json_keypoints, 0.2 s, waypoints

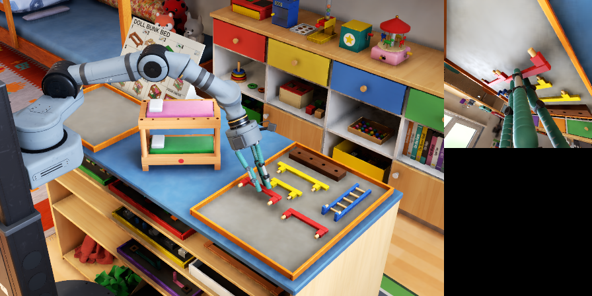R 519 -463 54, 0 -52 -85, 1 85 -52, 22. Base. Camera -576 -1314 1106, 61 57 -55, 69 -73 1
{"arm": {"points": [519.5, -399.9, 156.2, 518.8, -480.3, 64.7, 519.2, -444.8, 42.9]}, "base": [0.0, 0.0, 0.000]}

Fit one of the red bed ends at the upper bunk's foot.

{"arm": {"points": [519.0, -420.6, 189.0, 519.0, -476.5, 81.6, 519.2, -447.1, 70.9]}, "base": [0.0, 0.3, 0.000]}
